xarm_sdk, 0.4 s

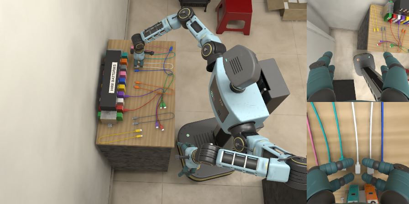R 402 -507 815, 0 0 -100, 33 94 0, 14, tips 19 -15 109, 19 15 109, -19 15 109, -19 -15 109. L 344 227 1154, 29 -21 -93, -21 -97 15, 112, tips 19 66 131, 19 -66 131, -19 -66 131, -19 66 131. Base. Camera 522 477 2435, -8 -39 -92, -97 22 -1
right.set_servo_cartesian([401.8, -506.9, 814.8, 179.9, 0.1, 160.4])
right.set_gripper_position(108)
right.move_thumb(18.6, -15.0, 108.7)
right.move_index(18.6, 15.4, 109.0)
right.move_middle(-18.6, 15.3, 109.0)
right.move_ring(-18.6, -15.4, 109.1)
left.set_servo_cartesian([343.7, 226.8, 1153.9, 170.8, -19.0, -9.3])
left.set_gripper_position(850)
left.move_thumb(18.6, 66.1, 131.0)
left.move_index(18.6, -66.1, 131.0)
left.move_middle(-18.6, -66.1, 131.0)
left.move_ring(-18.6, 66.1, 131.0)
base.move(0.0, 0.0, 0.0)

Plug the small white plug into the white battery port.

right.set_servo_cartesian([397.9, -505.6, 787.0, 179.8, 0.1, 160.4])
right.set_gripper_position(109)
right.move_thumb(18.6, -15.2, 108.8)
right.move_index(18.6, 15.5, 108.6)
right.move_middle(-18.6, 15.1, 109.3)
right.move_ring(-18.6, -15.3, 108.6)
left.set_servo_cartesian([344.1, 227.2, 1153.7, 170.7, -19.0, -9.3])
